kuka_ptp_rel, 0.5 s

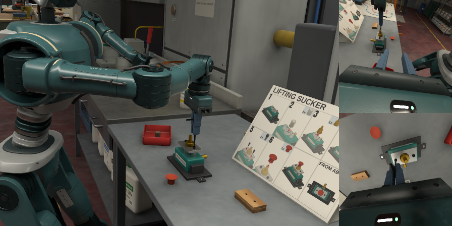R joints 88 11 -88 81 -92 91 -133, 480 5 147, -1 1 -100, -39 92 1, 4. L joints 39 106 -66 128 -7 44 -110, 309 244 200, 25 -90 -35, -96 -27 0, 36. Torso joints 433. Base. Camera 417 -1061 547, -2 95 -31, 100 4 5

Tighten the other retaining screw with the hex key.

R: PTP_REL {A1 -0.69, A2 -0.01, A3 -0.22, A4 -0.05, A5 -0.58, A6 -0.47, A7 11.09}
R: GRIP(0.0)
L: PTP_REL {A1 -0.02, A2 -0.05, A3 0.05, A4 -0.03, A5 -0.04, A6 -0.01, A7 0.08}
